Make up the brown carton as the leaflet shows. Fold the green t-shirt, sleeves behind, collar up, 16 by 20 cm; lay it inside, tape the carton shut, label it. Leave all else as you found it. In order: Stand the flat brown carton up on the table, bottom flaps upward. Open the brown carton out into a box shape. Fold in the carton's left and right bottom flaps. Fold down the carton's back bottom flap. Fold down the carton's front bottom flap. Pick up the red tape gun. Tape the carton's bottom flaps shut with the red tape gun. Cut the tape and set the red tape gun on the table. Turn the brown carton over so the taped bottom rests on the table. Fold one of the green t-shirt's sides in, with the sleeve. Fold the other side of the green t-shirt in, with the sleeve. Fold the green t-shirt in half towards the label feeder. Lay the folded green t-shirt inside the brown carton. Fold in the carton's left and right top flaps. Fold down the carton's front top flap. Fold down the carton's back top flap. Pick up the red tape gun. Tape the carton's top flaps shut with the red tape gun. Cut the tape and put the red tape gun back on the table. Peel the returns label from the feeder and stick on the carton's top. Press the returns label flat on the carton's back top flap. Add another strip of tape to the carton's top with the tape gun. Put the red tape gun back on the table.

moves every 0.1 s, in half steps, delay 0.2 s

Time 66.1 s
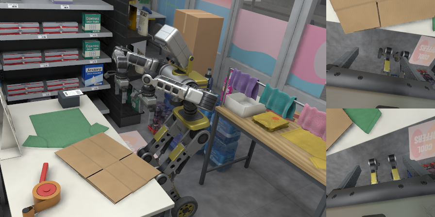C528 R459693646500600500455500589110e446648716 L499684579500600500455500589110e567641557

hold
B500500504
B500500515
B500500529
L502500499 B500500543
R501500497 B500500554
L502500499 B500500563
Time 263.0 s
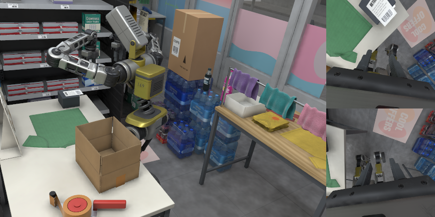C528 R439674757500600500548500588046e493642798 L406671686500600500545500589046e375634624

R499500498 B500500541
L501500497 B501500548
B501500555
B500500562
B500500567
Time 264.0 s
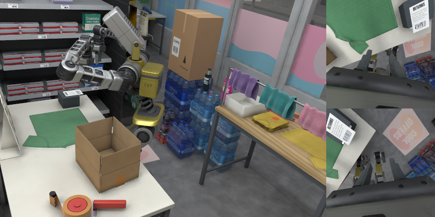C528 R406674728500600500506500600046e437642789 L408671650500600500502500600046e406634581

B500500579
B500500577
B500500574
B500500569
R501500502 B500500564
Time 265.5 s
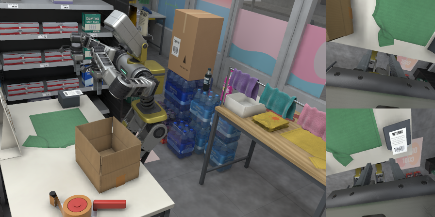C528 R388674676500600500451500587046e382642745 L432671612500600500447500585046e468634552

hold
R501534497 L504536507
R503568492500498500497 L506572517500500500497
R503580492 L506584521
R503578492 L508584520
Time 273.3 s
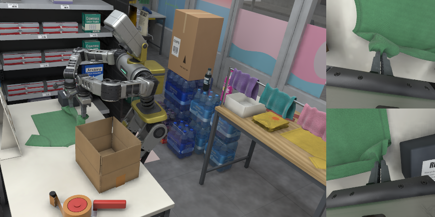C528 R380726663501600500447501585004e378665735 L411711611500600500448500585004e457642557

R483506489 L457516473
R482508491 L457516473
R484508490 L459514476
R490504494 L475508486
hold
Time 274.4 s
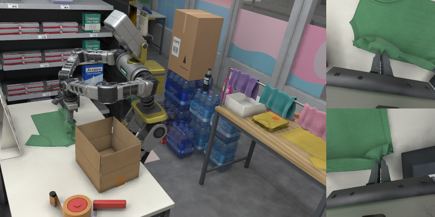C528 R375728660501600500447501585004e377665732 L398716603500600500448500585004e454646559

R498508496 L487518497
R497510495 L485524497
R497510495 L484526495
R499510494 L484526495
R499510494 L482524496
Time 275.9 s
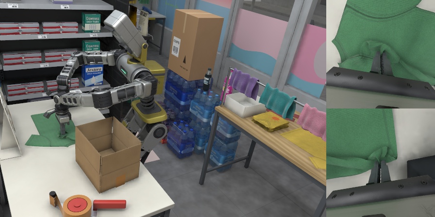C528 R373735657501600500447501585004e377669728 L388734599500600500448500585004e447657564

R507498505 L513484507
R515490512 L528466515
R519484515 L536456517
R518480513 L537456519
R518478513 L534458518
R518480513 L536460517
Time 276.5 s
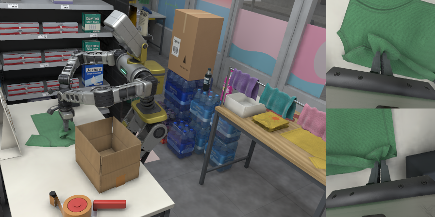C528 R376732659501600500447501585004e377667731 L394727602500600500448500585004e451651560

R521490514 L546470524502500495500
R523498515 L556482530504500491500
R522502516 L559490532505500488500
R522504516 L559490532507500487500e510494493
R523504515 L559488532508500489500e509490495
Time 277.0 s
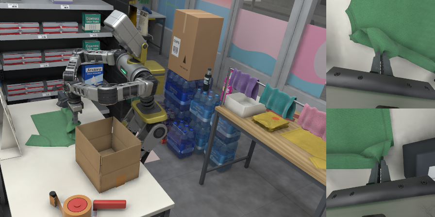C528 R382729663501600500447501585004e378666736 L407719609504600502448500585004e454648558

R522504516 L559490532508500489500
R518506513 L557506532507500487500
R514510511 L551522530507500487500
R514512509 L551530530509500486500
R514512509 L552530532509500486500
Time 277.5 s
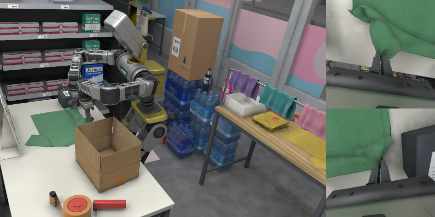C528 R387730667501600500447501585004e379667739 L423718618515599509447500585004e456648556

R514510509 L551528530507500487500
R516510510 L553526529507500487500
R532508510 L556522525506500490500
R548504514e502500508 L558516522505500493500e504510498
R554502517e503502505 L559512519504500494500
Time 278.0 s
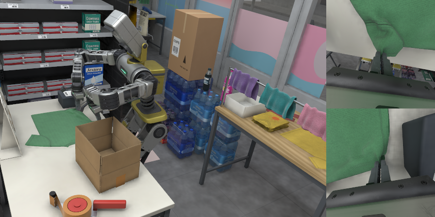C528 R392733670501600500447501585004e380669741 L437726626526595516447500585004e456655556

R554502517e503506505 L559510519504500494500
R557504518e503508501 L560512521504500494500
R551502516 L555512519502500495500
R531500509 L535506511
hold
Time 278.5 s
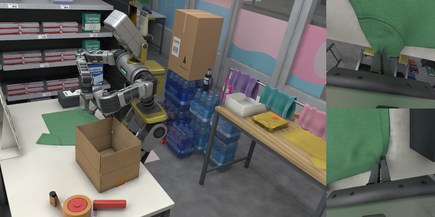C528 R407734675501600500447501585004e381670742 L453729632531593519447500585004e457658556

L500500500502500499500
hold
R500500500
R500500500501500497500 L497498499
R497496499509500486500 L488484495504500494500
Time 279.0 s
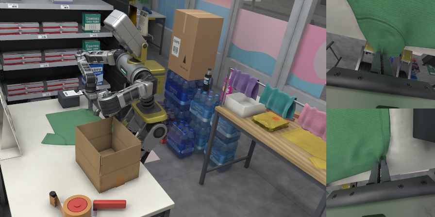C528 R409734675501600500447501585004e381671741 L456730633532593520447500585004e457658555

R491492496517500476500 L478468489507500487500
R490488494518500470500 L475460486508500485500
R492488493518500468500 L473460487510500484500
R492490493517500471500 L470468486510500484500
R491492491515500477500 L466478482509500486500
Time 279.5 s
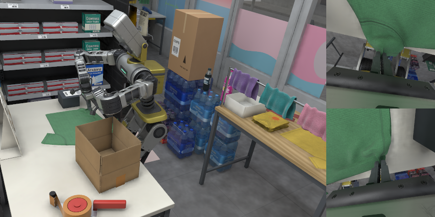C528 R408732675520597512447500585004e379670737 L452723631540588525447500585004e459656554

R491494491513500477500 L466484482507502487500
R489494492513500477500 L466484482507500487500
R489494492515500477500 L466482482507500487500
R488494490515500477500 L463484481507500487500
R486496491515500477500 L457494477507500487500
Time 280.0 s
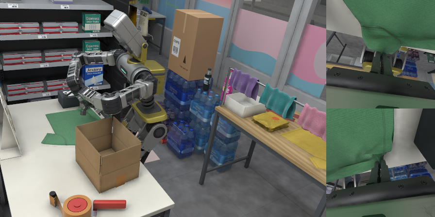C528 R405730672542587525447501585004e378671729 L442717626551580532447500585004e459657554

R486498491516500474500 L451504474509500486500e479510515
R486500491516500474500 L447506471509500486500e473510521
R486500489516500474500e499504454 L447508471507500487500
R486502491514500479500e498498452 L453518475506500490500
R486504491511498483500e500498462 L459530476504500494500
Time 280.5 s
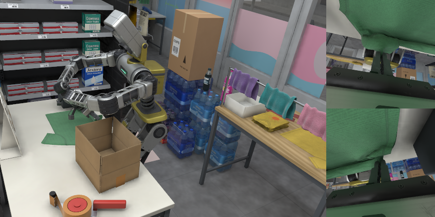C528 R402729670561570537448501585004e377674717 L429716618561570538447500585004e453660559

R489506492510498484500e502502461 L459534476502500495500
R489506492509500486500e503502467 L460534478502500495500
R490506494505500493500e502502474 L468532482
R493506495503500496500e502498481 L478530489
R495506496503500496500e502496481 L484530490
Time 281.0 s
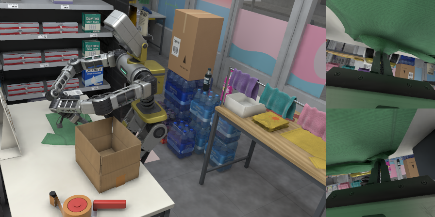C528 R398730667571555544447500585004e378675708 L418724612566564540447500585004e445667566

R495506496503500496500e502500481 L486530489
R496504497e501502488 L490516494
Re500498500 L497504499
L500500500
R500502500
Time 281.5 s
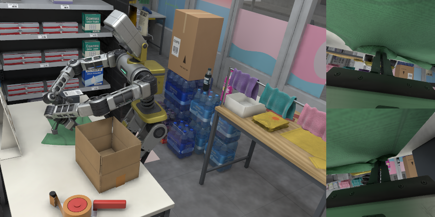C528 R397732666572552545447500585004e378674704 L414730610566564540447501585004e443670570

hold
R498502501499500498516 L498500496500500500516
R492500502e499494494 L495500491
R487500500500500500518e499486494 L492500488500500500515
R486500498499500503500e499492494 L492500488499500503500
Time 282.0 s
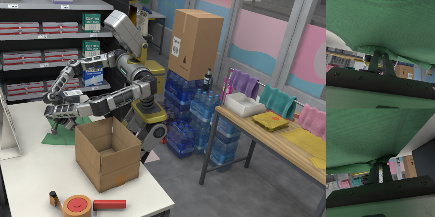C528 R396732666573552545447501585020e378674704 L414730609565564540447500585020e443669570

R487500497498500505508 L490498489497500504508
R487498497 L490498489497500504500
R483494493495500507500 L485494488496500509500
R475484486492500511500 L476484483492500515500
R468476482492500515500 L468476478489500519500
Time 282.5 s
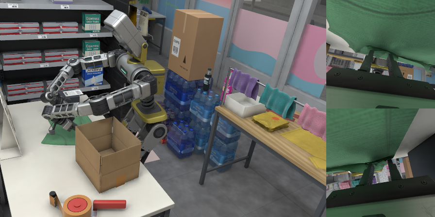C528 R392731665571556543447501585036e378672703 L411730605563568539447500585036e443668570

R466474482490500516500 L468474476487500518500
R461480477488500520500 L460480475486500521500
R454486472485500523500 L450488472484500526500
R447490467483500529500 L442492467483502529500
R445490468482500530500 L441492465483502529500
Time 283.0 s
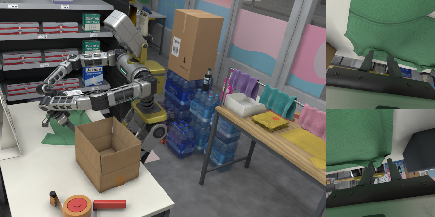C528 R382726659559572536447501585036e377665702 L400724599547583529447501585036e443661569

R445488468482500530497 L442492467482500530497
R444488466483500529500 L440492466482498532500
R444490466483500529500 L440492466482500532500
R442490467482500530500 L441492465482500530500
R442488467482500530500 L442492467482500530500
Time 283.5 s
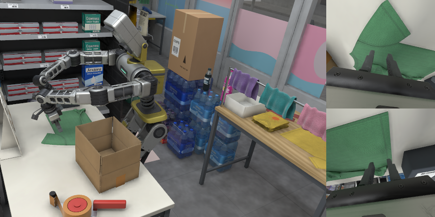C528 R367723650537590522447501585033e376658701 L384722589521597513448500585033e442655569

R442486467482500530500e499474503 L440490466482500530500e498478505
R457490473485500523500 L455492474487500523500e496484505
R480496488493500513500 L477494487
L494500496499500503500
hold
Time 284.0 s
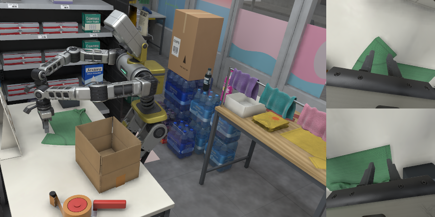C528 R355720642516598509447501585033e376654702 L371720581501600500448500585033e441652570

hold
hold
L503500501
hold
hold
hold
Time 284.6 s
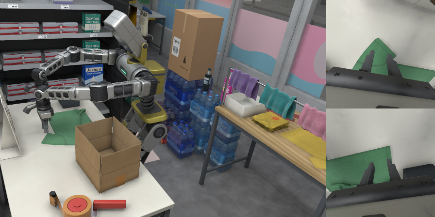C528 R355720642515598509447501585033e376653702 L371720581500600500448500585033e441652570

R499522503501502497500 L500522500501500497500
R496542505503500496500 L498544501502500495500
R494552505503500496500 L496554502504500494500
R495550503503500496500 L496550502504500495500
R498546501 L498544501
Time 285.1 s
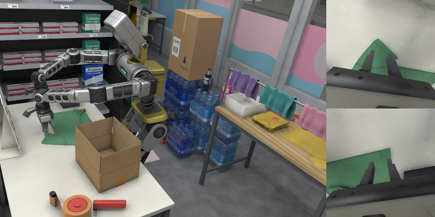C528 R354727643518598510447501585033e377658700 L371728582504600502448501585033e439657573

R500540500 L500538500
R500524500 L501522497
L499508498
R500502500500500500497 L500502500500500500497
R501502502500500500509 L500500500500500500496
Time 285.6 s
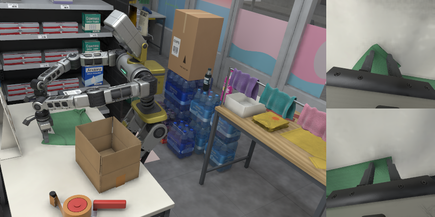C528 R354735643519598511447500585033e378663698 L371736581505600503448500585033e438662575

L500500500
L500500500500500500503
hold
hold
hold
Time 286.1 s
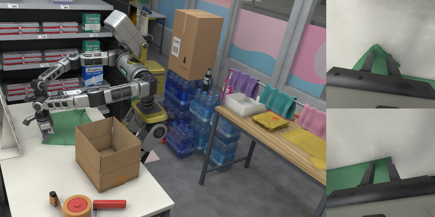C528 R354735643518598511447500585032e377662698 L371736582505600503448500585032e438662575

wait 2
L500502500
R500506500 L500504500
L500506500
R501506502500500500492 L498504501500500500491
R501508502 L500506500
L500506500
R501508502499500498503 L500506500499500498504
R501508502499500498496 L500506500499500498497
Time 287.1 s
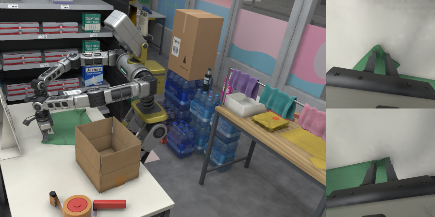C528 R354735643518598511447500585024e377663698 L371736582504600503448500585023e438662575

R501510502
hold
R501510502
R501510502502500499493 L502508499500500500493
R499508503
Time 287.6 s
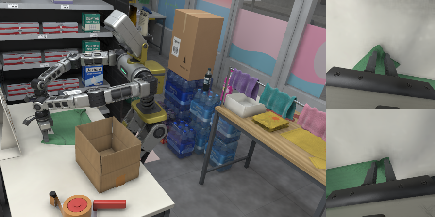C528 R354735643518598510447501585020e377663698 L371736582504600503448500585020e438662575

R501508502501500497496 L501508497499500498496
R501510502
R501510502500500500497 L500506500501500497497
R500508504
L500508500
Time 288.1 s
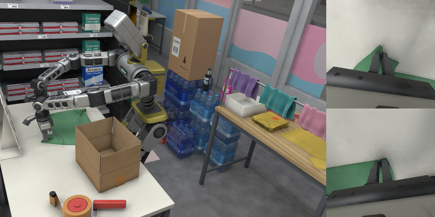C528 R353735644519598511447501585005e377663698 L371736582504600502448500585004e438662575

hold
hold
hold
R500510504
hold
hold
hold
R500508504
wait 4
R499510503
hold
hold
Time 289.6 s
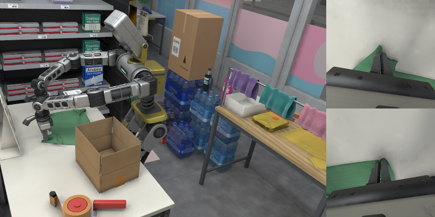C528 R353735644518598510447501585005e377663699 L371736582505600503448500585004e437662575

hold
hold
R500508504
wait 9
R499510503
hold
R499508503
hold
hold
hold
hold
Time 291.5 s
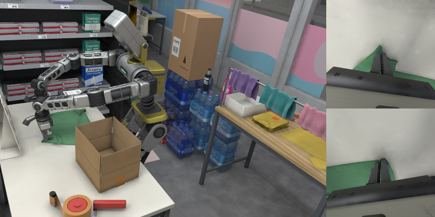C528 R353735644518598511447501585005e377663699 L371736582505600503448500585004e437662575

hold
R499510503
hold
hold
R499508503
hold
L502510499
L502508499
hold
R499510503
hold
R499508503
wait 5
R499510503 L500510500
hold
hold
R500506504496504509500 L503498501496504506500
R500502504490508521500 L505488504491508514500
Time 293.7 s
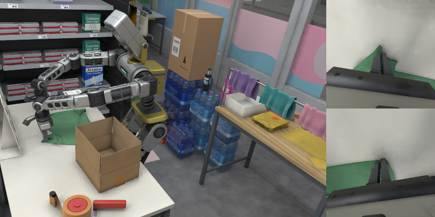C528 R353735644518598511447501585005e377663699 L371736582505600503447500585004e437662575

R500498504488510524500 L506478504490508516500
R502496504488508524500 L505472504490508516500
R504492503488504524500 L508472507489506519500
R506488504485502523500 L512474510489502522500
R509486504485500523500 L512472510489500522500
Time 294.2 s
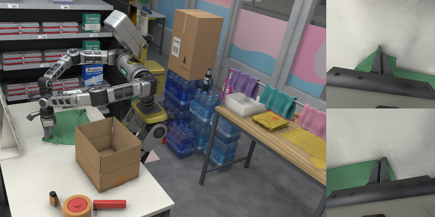C528 R354735645500600501453499588005e375658711 L372731583491599495453500588004e444654566

R510486506488500524500 L512472510489500522500
R507488505490500523500 L512472510489500522500
R507488505488500524500 L515472512490500523500
R514490509487500527500 L527474518486500525500
R519490511484500531500 L537474524483500529500
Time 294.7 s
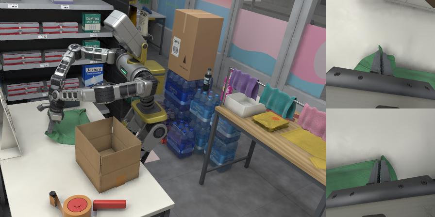C528 R356731646477597488453500588005e375654721 L375723586470594484453500589004e451647560

R523490513482500532500 L543472527484500531500
R523490513484500531500 L543474527485500532500
R520496512487500527500 L543488527487500527500
R519500511489500522500 L544502529489500522500
R522502511491500518500 L546508528489500522500
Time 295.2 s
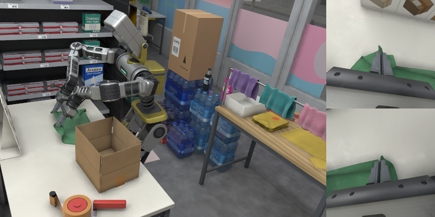C528 R361728649451583474453500588005e376656729 L386716593445579471454500589004e457643557

R520500512491500518500e502512508 L546508528490500521500
R520504512492500515500 L542516525492500515500
R519508511494500510500 L537528524493500513500
R519508511496500506500 L536534522493500513500
R519508511496500506500e501510497 L537536519495500512500e467538524
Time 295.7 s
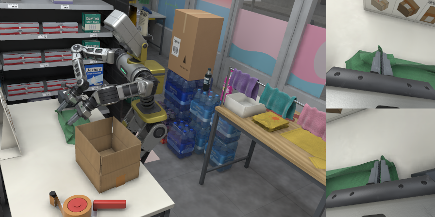C528 R367729652439572467453500588005e377660732 L398719600433565465454500589004e452651559

R522512507e493482474 L534544518496500509500e453514544
R517514507e489454456 L529546517e443492561
R506508508e493462465 L515530508498500501500e462488544
L504510500
hold
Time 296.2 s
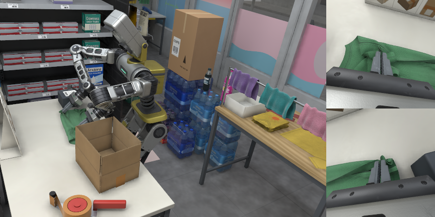C528 R372732655436569466453500588005e375655726 L407730606427558462454500589004e441654570

hold
hold
R506500504e501490484 L505500502
R512500505501500502511e497478477 L508500503500500500512
R510498506500500500500e500490491 L509500504502500499500
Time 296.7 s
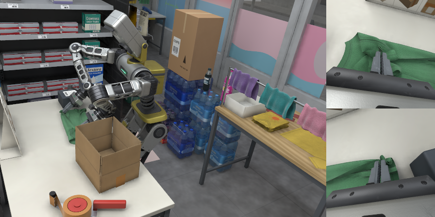C528 R373732656436569466453500588005e375653725 L407730605428558462454500589004e441654570

R508498507501502497522e500502509 L511498503501500497516
R509498509e500506513 L510498502502500495500
R511492508503500496500e502508521 L512492501504500494500
R523468510508500485500e505484531 L525470505508498485500e504492495
R533448512514500475500 L537450506513498473500e535434468
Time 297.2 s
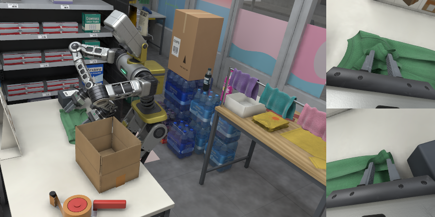C528 R375731658437570467453500588032e375653726 L410729606430561463454500589032e442653569

R520450494515500472500 L524454494518500468500
R501464475513500473500 L505470484516500469500
R492472468512500476500 L496480479516500469500
R492472468512500476500 L496480479516500469500
R492470468512500476500 L497478481516500469500
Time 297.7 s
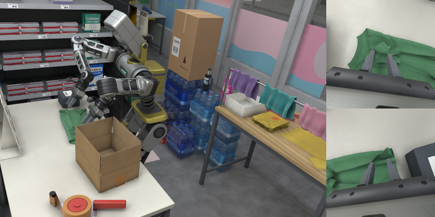C528 R379720655456587477453500588032e377641727 L415719604449582472453501588032e456637559

R491470469512500476500 L497478481516500469500
R492472468512500476500 L497478481516500469500
R492472468512500476500 L497476481514500470500
R493472470514500475500 L499476480514500470500
R494472471512500476500 L501478484515500472500
